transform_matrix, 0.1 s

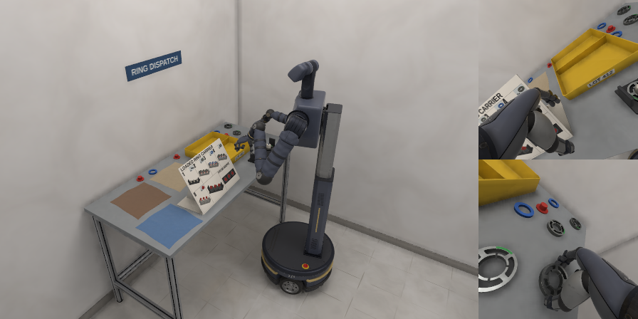R 467 -533 15, 0 0 -100, 97 -26 0, 64, tips 15 7 125, 24 86 126, 7 86 126, -10 40 59, -21 40 54. L 401 59 184, 0 0 -100, -98 18 0, 82, tips 15 2 125, 23 -95 126, 6 -96 126, -10 -41 66, -22 -40 59. Base. Camera -130 1869 1246, 26 -82 -51, -95 -30 0
right matrix: 0.256 0.967 -0.001 0.467 0.967 -0.256 0.000 -0.533 -0.001 -0.001 -1.000 0.015; gripper: 0.064; thumb: 0.015 0.007 0.125; index: 0.024 0.086 0.126; middle: 0.007 0.086 0.126; ring: -0.010 0.040 0.059; little: -0.021 0.040 0.054
left matrix: -0.180 -0.984 0.002 0.401 -0.984 0.180 0.000 0.059 -0.001 -0.002 -1.000 0.184; gripper: 0.082; thumb: 0.015 0.002 0.125; index: 0.023 -0.095 0.126; middle: 0.006 -0.096 0.126; ring: -0.010 -0.041 0.066; little: -0.022 -0.040 0.059
base: 0.000 0.000 0.000

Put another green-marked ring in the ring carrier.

right matrix: 0.256 0.967 -0.001 0.467 0.967 -0.256 -0.001 -0.533 -0.001 -0.001 -1.000 0.026; gripper: 0.049; thumb: 0.016 0.024 0.124; index: 0.023 0.079 0.126; middle: 0.007 0.076 0.124; ring: -0.010 0.041 0.057; little: -0.021 0.041 0.052
left middle: 0.006 -0.096 0.125; little: -0.021 -0.040 0.060
